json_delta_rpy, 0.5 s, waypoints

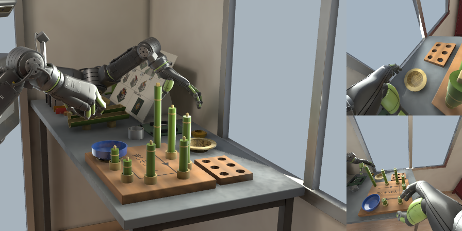R 384 -255 247, -4 64 -77, 100 6 0, 34, tips 15 22 125, 24 71 126, 6 71 126, -10 40 66, -21 39 59. L 620 202 142, -1 -15 -99, -100 2 1, 96, tips 15 25 115, 21 -119 115, 4 -120 117, -12 -120 113, -28 -115 94. Base. Camera 611 -1486 582, 0 96 -27, 100 1 2

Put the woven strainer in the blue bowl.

{"right": {"position": {"x": 0.4, "y": -1.3, "z": -0.5}, "thumb": {"thumb_x": -0.1, "thumb_y": -0.1, "thumb_z": 0.0}, "index": {"index_x": 0.0, "index_y": 0.1, "index_z": 0.0}, "middle": {"middle_x": -0.5, "middle_y": 0.1, "middle_z": -0.1}, "ring": {"ring_x": 0.0, "ring_y": 0.1, "ring_z": -0.2}, "little": {"little_x": -0.5, "little_y": 0.0, "little_z": -0.1}}, "left": {"position": {"x": 0.3, "y": -1.1, "z": 0.1}, "rotation": {"roll": 0.1, "pitch": 0.0, "yaw": 0.0}, "thumb": {"thumb_x": -0.8, "thumb_y": 0.5, "thumb_z": 0.0}, "index": {"index_x": 0.1, "index_y": 0.2, "index_z": 0.1}, "middle": {"middle_x": -0.4, "middle_y": 0.1, "middle_z": -0.7}, "ring": {"ring_x": -0.1, "ring_y": -0.2, "ring_z": -0.1}, "little": {"little_x": -0.1, "little_y": -0.8, "little_z": -1.3}}, "base": {"forward": 4.0, "left": 25.2, "turn_left": -3.5}}
